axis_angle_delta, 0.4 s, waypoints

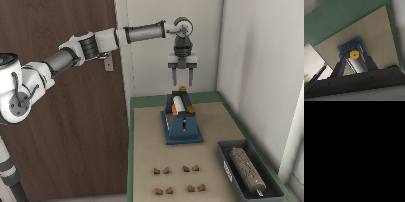R 820 227 171, 1 1 -100, 89 -46 1, 52. Base. Camera 463 -614 583, 22 85 -48, 96 -28 -5

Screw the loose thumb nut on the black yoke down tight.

position: -5.8 1.7 6.0; rotation: 0.04 -0.02 -1.00 0.2; gripper: 8.0
base: 0.0 0.0 0.0
